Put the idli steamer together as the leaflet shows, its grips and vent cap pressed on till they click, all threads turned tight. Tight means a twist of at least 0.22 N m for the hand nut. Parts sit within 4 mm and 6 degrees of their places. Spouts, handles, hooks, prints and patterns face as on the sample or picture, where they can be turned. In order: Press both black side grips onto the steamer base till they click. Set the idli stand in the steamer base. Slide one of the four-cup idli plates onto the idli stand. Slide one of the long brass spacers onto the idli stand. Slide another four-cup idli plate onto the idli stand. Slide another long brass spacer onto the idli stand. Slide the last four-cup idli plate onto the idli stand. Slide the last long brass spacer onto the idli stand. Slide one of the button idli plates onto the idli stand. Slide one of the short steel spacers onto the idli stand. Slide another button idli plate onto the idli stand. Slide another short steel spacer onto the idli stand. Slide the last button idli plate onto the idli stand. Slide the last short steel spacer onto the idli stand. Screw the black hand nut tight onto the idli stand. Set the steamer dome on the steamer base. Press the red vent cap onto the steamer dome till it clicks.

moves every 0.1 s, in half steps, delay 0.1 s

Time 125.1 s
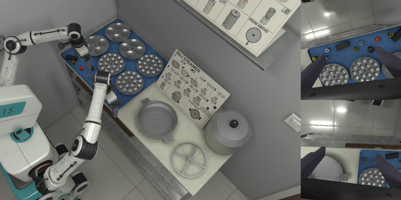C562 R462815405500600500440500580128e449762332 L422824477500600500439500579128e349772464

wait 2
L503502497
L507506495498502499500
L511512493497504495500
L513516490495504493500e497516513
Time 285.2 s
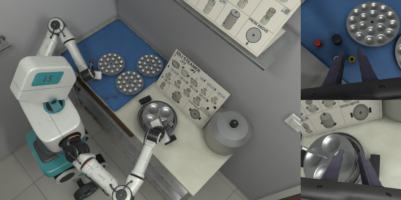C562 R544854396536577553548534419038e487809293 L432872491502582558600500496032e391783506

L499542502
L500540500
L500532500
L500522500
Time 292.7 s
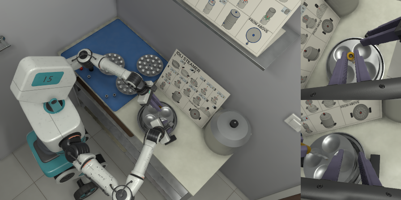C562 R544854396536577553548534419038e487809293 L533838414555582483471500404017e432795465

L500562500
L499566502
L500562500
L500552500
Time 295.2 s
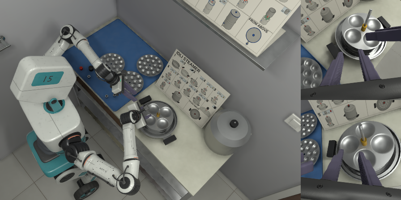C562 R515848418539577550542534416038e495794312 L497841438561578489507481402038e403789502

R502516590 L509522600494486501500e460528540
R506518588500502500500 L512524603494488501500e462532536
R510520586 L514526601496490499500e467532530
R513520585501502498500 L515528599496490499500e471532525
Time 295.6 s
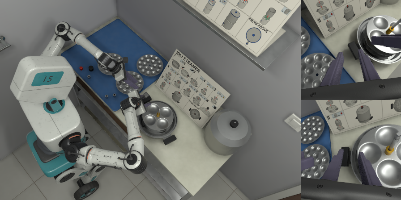C562 R515851435540577550541534415038e499789328 L499846458562578491516477404038e397794509

R513520585 L519528597496490499500e477530520
R516522585503502500500 L519528597496490499500
R518522582 L520530599496490499500
R518522582500502500500e494512584 L520532599497492500500
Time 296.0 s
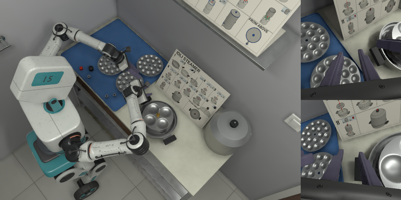C562 R518856455540577549539534415038e501790348 L503852480563577493522473406038e391801514

R521524581e490514583 L522530597497492500500
R521524581 L522530597496492499500
R522524580 L523532595496492499500
R524526581501502498500 L523532595497492500500
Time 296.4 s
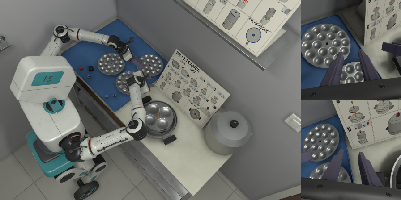C562 R522862473541578548538534414038e499794367 L507859502563577494528470409038e390808515

R524526581 L524532594498492499500
R523524578 L524534594498492499500
R524522574 L522530590498492499500
R522520567501502498500 L521526581498492499500
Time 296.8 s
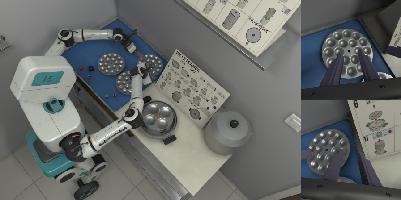C562 R526868491541577548538534414038e494803385 L513867523563577495533467411038e396815514

R518516549 L515520562498494499500
R511510531 L510514540
R509504514 L505506519500498500500
L502500507
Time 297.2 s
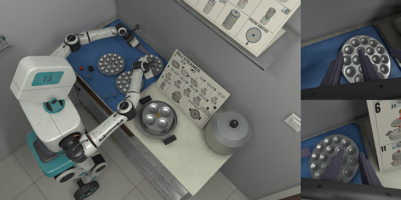C562 R530871503542577548537534413038e486811397 L516872537564577496536466413038e404820509

hold
hold
hold
hold
R501518496 L498518503
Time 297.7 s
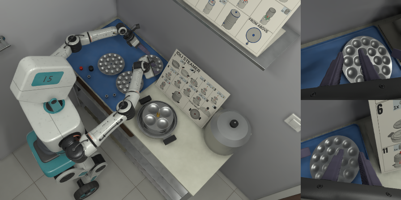C562 R530872503542577548537534413038e486811398 L516872537564577496536466413038e405820508

R500538493 L495538506
R502546494 L495546506
R501540498502500501500 L499542502
R499530502 L500530497
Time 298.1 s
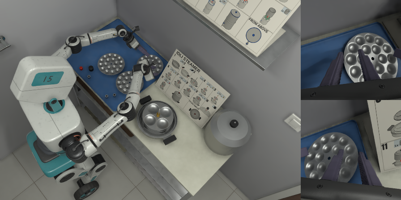C562 R530878502542577548537534413038e487814397 L515878538564577496536466413038e405823509

R499518504 L502518494
R496508509 L503508492
R494502511 L504504488
R493500512 L505500486
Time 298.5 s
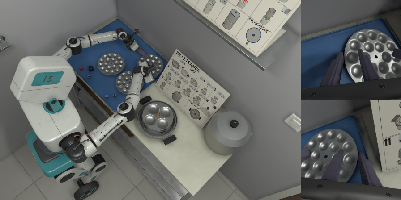C562 R530883503542577548537534413038e485817399 L516883537564577497537466413038e404826508

R492500514 L508498483
R489498514 L508498483
hold
L508498483
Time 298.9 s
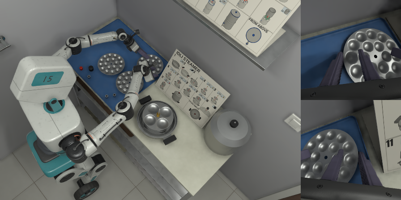C562 R531883504543577547536533413039e484818400 L516883537563577498538467413039e404825509

hold
R489494512 L508494483
R489470512 L508470483
R489442512 L508442483
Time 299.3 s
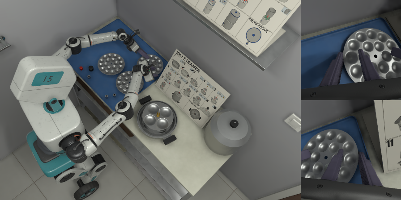C562 R531882504543577547536533413039e484818400 L516882537563578498538467413039e404825509

R487414507 L506414479
R485398503503494502500 L504396475497500498500
R487392497503492502500 L504390468497498498500
R486392489503492502500 L503392460
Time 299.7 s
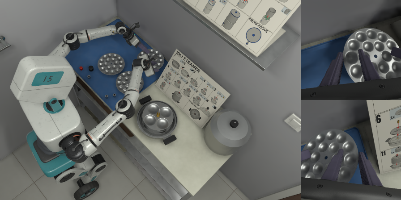C562 R530863503543577547537533413039e485809398 L515863536563577499539467414039e402817510

R484396478503492502500 L502396448496498499500
R483402467503492502500 L499400436
R479414451503492502500e527440432 L495412421497498498500e480446497
R477426437503490502500e530444417 L493424407497498498500
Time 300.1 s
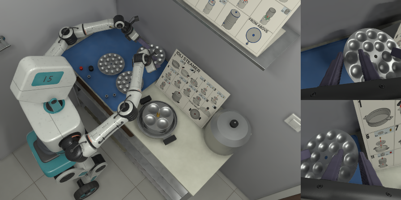C562 R530842494541577548539532414039e489797390 L514842527563578501542468415039e400805510

R476438426 L492438396497498498500
R476450419505492504500 L491450390
R476462413503492502500 L490460384494500498500
R475470411503492502500 L489470379494498498500
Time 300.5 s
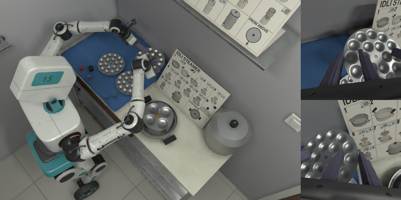C562 R527829473540577550542532415039e496785364 L510829505563577504545468417039e394793509

R475478408503492502500 L489478379
R473484407502492504500 L489484379497500498500
R475490408502492504500 L488488377
R475494408503492502500e498508398 L489492376496500499500
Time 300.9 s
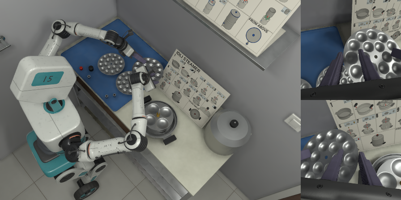C562 R525826453539577551544533417039e499784347 L507827485563577506547468418039e395788507

R474496405 L489494376
R473496404502492504500 L489496376495500496500e524466463
R474500405 L489500379
R474504405 L489502379
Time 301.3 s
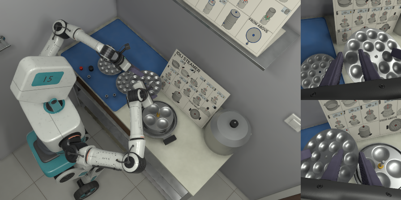C562 R521826430537577552546533418039e497787324 L503826461563577507549468419039e399781500

R476504406503494502500 L489502379497502498500
R476506406503492502500 L488502377497500498500
R476506403 L488504377
R474506405 L488504380495500496500
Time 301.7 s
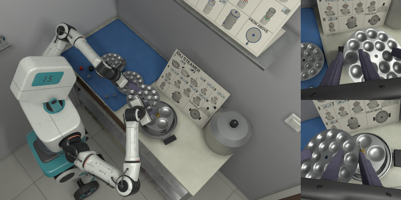C562 R519827407537577553548533418039e492798303 L500828438562578509550469419039e406775489

R476508413500494503500 L489504389
R477508425500492503500 L492502398e526482437
R482506448 L497502422494502498500
R485504471 L500498444
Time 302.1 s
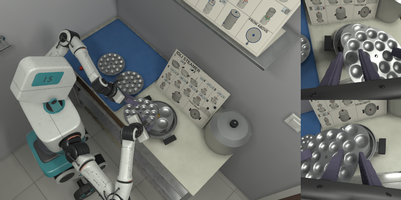C562 R516829387536577553549533419039e482811288 L497829418562578509551469420039e413770475

R486502492 L503498467
L505496481
hold
hold
R510502520503496502500 L527496498
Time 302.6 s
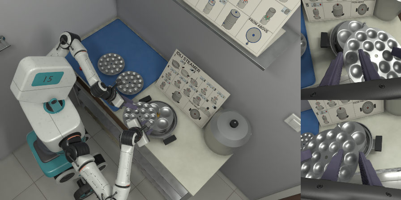C562 R515829384536577552549532419039e479814285 L496830414562578509551469420039e414770471

R530504533 L549498512
R543506543503498502500 L561500522495504496500
R546504545503500502500 L567500524495506496500
R546502545e524470528 L567500524496506495500
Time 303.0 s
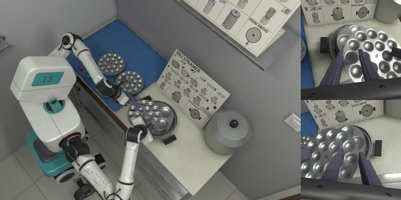C562 R524830389536578552548532418039e484810289 L505830419562578508550469420039e417774473

R548502546504498501500 L567500524496506495500
R548502546504500501500 L567498524495506496500
R546504545 L564500521
R534502538504498501500 L550500513496504495500
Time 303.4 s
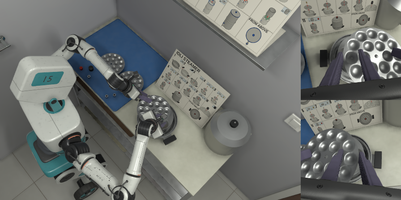C562 R535830395537578551546533417039e487805295 L517831427562578507549469418039e421779474

R520504530 L536502505496504495500
R506508522 L521504496
R496512515 L511510488
R492514511 L507514485
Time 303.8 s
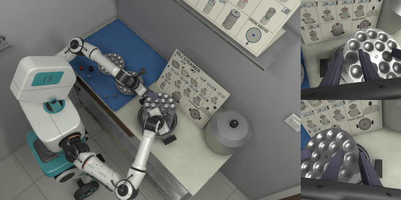C562 R542832400537577551545533417039e491803299 L524832431562578506548468418039e423782473

R489514512 L504514485
R490512513 L505510486
R490510513 L505508486
R489510512 L504506485
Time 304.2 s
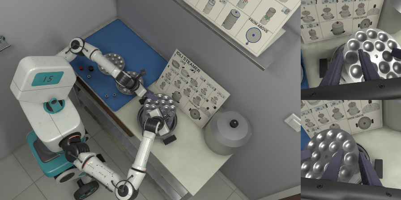C562 R542835400537577551545533417039e490805298 L524835431563578506548468418039e423783474

R489508512 L504504485
L507502485
hold
hold
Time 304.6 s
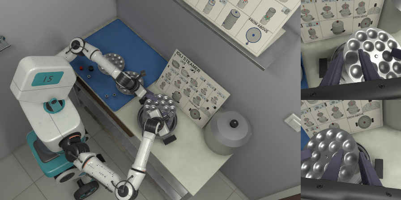C562 R542837400537577551545533417039e490805298 L525837431563578506548468418039e424784474

R489522512 L504520485
R489546512 L504544485
R492562511 L505560486
R492564511 L505560486
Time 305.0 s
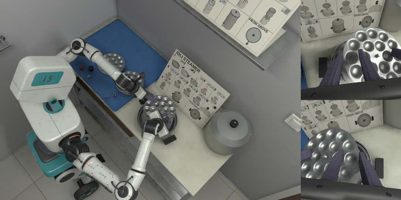C562 R542842400537577551545533417039e490807297 L524842431563578506548468418039e424786475

R490552510 L505550486
R490536510e498502499 L505534486
R491524508 L503520487e502506501
R494514505 L502510491e498500503
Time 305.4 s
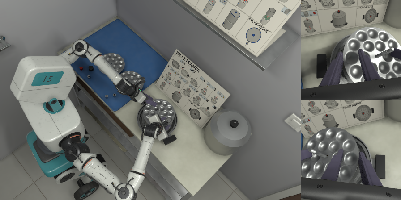C562 R542853400537577551545533417039e489810296 L525854431563578506548468418039e426790476

R497506500 L500502497
R501500496502498501500 L496498505497502498500
R503500490 L493498510
R505500486 L492500514
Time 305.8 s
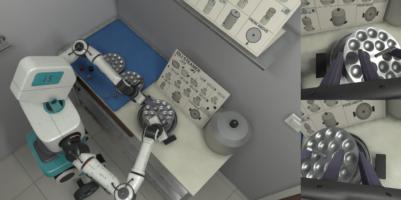C562 R542855399536577553546534418038e489810295 L524855431564577504546466418038e425790477

R504500491
hold
hold
hold
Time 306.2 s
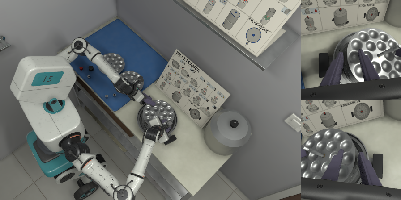C562 R543855398536577553546534418038e488811294 L523855433564577504546466418038e424790479

hold
R504476495 L495476506
R504456491 L490456513500500500494
R504458491 L484460518500498500500
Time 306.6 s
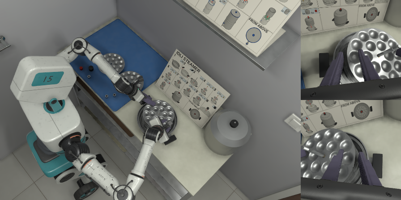C562 R544852397536577553546534418038e488810294 L522852434564577504546466418038e422788480

R505472494 L475480519500496503500
R502486497 L467496523502490504500
R500494500 L459508527502482504500
L441516538504476505500
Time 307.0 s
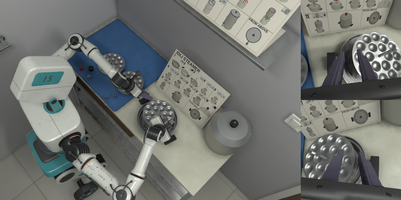C562 R544846396536577553546534418038e488810294 L516848439562578508551467421032e419785483

L424522547504474508500e471472515
L412524553504472511500
L408526555504470511500
L408528555504468511500
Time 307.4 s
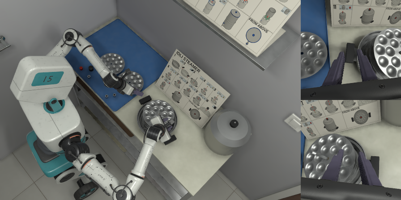C562 R544846396536577553546534418038e488810294 L499853449555581522568473432032e411779488

L409526554504468511500
L408526555504468511500e473484512
L408526555506468509500
L406526554506468509500
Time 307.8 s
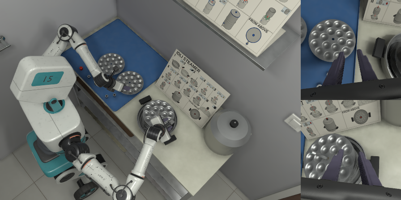C562 R544846396536577553546534418038e488810294 L481858460544583535582479447032e406777491

L406526554504468511500
L406526554504468511500
L404526553504468511500e473496515
L406524551504470511500e472496514
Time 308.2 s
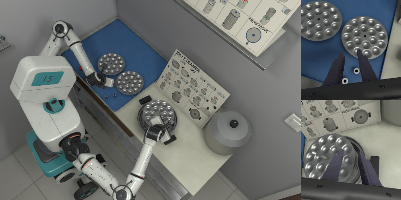C562 R544846396536577553546534418038e488810294 L460863472529584546594486468032e400776496

L407522550504470511500e471500518
L406524551504468511500
L407524550504468511500
L413522544506472509500
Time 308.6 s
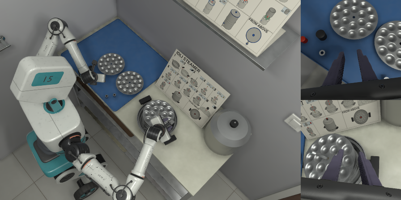C562 R544846396536577553546534418038e488810294 L439869483511584554599493490032e393776500

L424520540504476508500
L441514531502480507500
L460510520502486504500e485500506
L480504510
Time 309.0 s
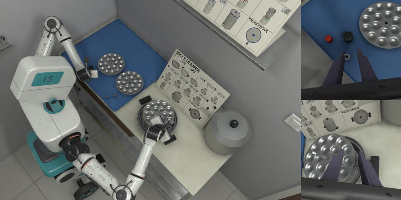C562 R544846396536577553546534418038e488810294 L421873492495582556599499510032e386779505

L495500504502498501500
hold
hold
hold
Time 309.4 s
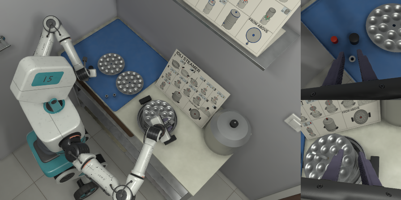C562 R544846396536577553546534418038e488810294 L420873493493582557599500512032e386779505

L502518501
L503534502
L502542501e522536514
L500540500e518546519
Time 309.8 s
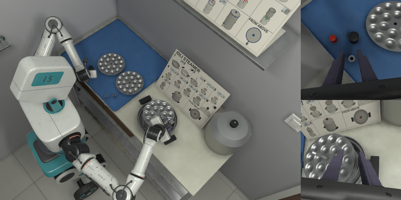C562 R544846396536577553546534418038e488810294 L420877493493582557599500512032e388781506

L500532500e512536514
L500522500e509518504
hold
L500502500
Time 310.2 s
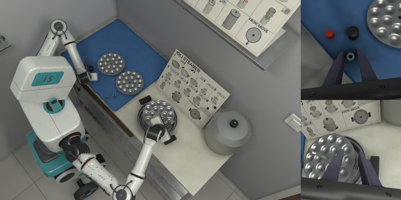C562 R544846396536577553546534418038e488810294 L420884493493582557599500512032e392788508

hold
L500500500500500500468
hold
hold
hold
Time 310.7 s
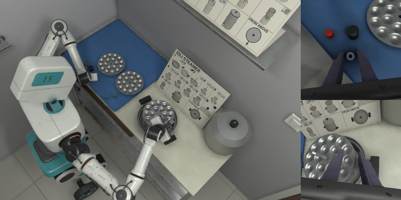C562 R544846396536577553546534418038e488810294 L420885493493582557599500512019e392788508

hold
hold
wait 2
L500472500
L502446497
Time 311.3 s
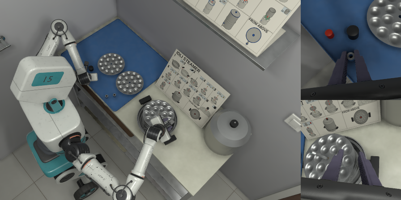C562 R544846396536577553546534418038e488810294 L420884493493582557599500512018e392788508

L510446490
L520458487500504500500
L527472485500514500500
L533482480500522500500
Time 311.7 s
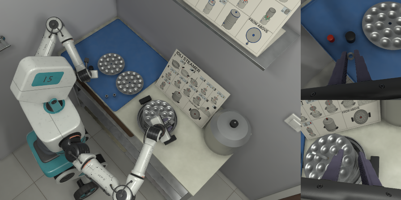C562 R544846396536577553546534418038e488810294 L423873491495582557600500509018e388783507

L546482470500530500500
L560476461500534500500e528480473
L568474457500536500500e529478472
L570474455500536500500
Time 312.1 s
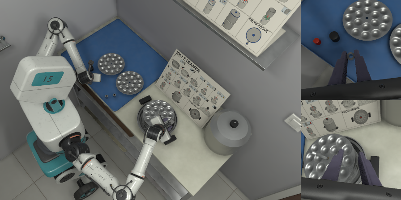C562 R544846396536577553546534418038e488810294 L434868484508582557599500486018e392779503

L569474452500538500500
L569472452500538500500
L569472452498538499500
L570472451498538499500
